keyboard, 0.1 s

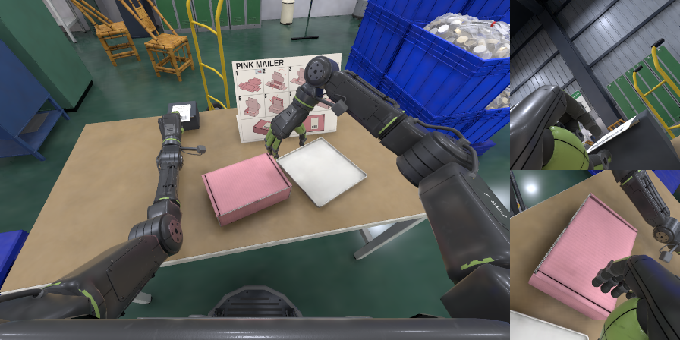R 103 443 426, 17 98 5, -91 18 -38, 75, tips 15 2 124, 21 92 125, 4 92 126, -12 92 122, -28 93 108. L -305 514 652, -16 49 86, 9 87 -48, 9, tips 15 -30 124, 15 -64 125, 6 -43 74, -10 -40 66, -21 -39 59. Base. Head 0 52. Camera 1393, 0 79 61, 100 0 0

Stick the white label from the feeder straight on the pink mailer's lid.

L> x1 thumb 0 4 0 index 0 -5 1 middle 0 0 2 ring -1 0 1 little 0 0 2
